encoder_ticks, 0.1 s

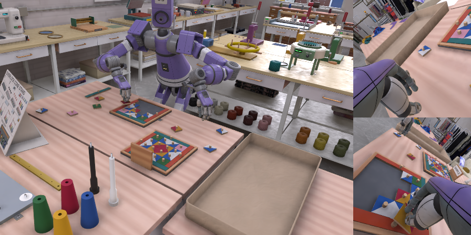R joints 84 30 -55 102 70 -74 -11, 504 -5 70, 0 0 -100, 36 93 0, 5, tips 15 37 125, 24 55 126, 6 57 125, -10 41 65. L joints 44 74 -17 114 39 -93 84, 456 462 69, 0 0 -100, -52 -86 0, 23, tips 15 -28 124, 24 -65 126, 6 -66 125, -10 -40 66. Torso joints 403. Base. Camera 1781 924 777, -81 -37 -46, -45 89 7
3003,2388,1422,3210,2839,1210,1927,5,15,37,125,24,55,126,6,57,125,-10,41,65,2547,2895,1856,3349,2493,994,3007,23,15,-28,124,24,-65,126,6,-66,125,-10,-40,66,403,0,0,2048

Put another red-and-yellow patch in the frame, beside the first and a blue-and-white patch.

3018,2339,1402,3187,2881,1196,1846,0,15,39,124,23,54,125,6,57,125,-10,41,64,2502,2963,1872,3284,2539,1066,3024,23,15,-28,124,24,-66,126,6,-67,125,-10,-40,66,403,0,0,2048
